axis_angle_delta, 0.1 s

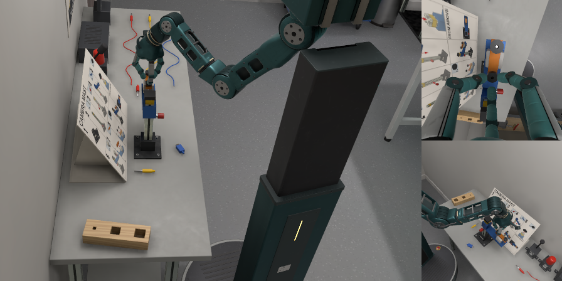R 475 304 252, -1 0 -100, -61 -79 1, 23, tips 0 -19 152, 18 10 152, -18 10 153. Base. Camera -960 754 1360, 66 -33 -68, -35 -93 12

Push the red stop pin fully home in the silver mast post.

position: -0.4 -0.7 0.7; rotation: 0.24 -0.53 0.82 11.0; gripper: 1.5; thumb: 0.0 0.5 0.0; index: -0.3 -0.2 0.0; middle: 0.4 -0.2 0.0
